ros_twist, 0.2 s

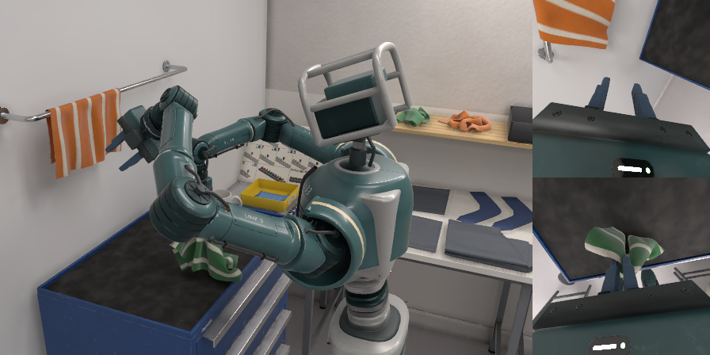R 446 -4 316, 0 0 -100, 0 -100 0, 8. L 517 205 564, 76 0 -65, -65 1 -76, 40. Base. Camera -194 1126 973, 34 -86 -37, -93 -37 2

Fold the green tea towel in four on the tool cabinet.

right_twist: {linear: {x: 0.055, y: 0.001, z: -0.061}, angular: {x: 0.00, y: 0.00, z: 0.00}}
right_gripper: {position: 0.006}
left_twist: {linear: {x: 0.000, y: 0.000, z: 0.000}, angular: {x: 0.00, y: 0.00, z: 0.00}}
left_gripper: {position: 0.040}
cmd_vel: {linear: {x: 0.000, y: 0.000}, angular: {z: 0.00}}
